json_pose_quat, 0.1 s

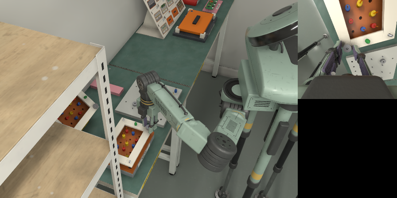R 575 41 82, 0 0 -100, 80 -59 0, 31. Base. Camera 501 899 1094, 6 -71 -71, -100 -8 0
{"arm": {"position": [0.575, 0.041, 0.082], "rotation": [0.000, -0.893, -0.451, -0.001], "gripper": 0.031}, "base": [0.000, 0.000, 0.000]}

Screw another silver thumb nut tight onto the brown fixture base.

{"arm": {"rotation": [0.001, -0.757, -0.653, -0.001]}}
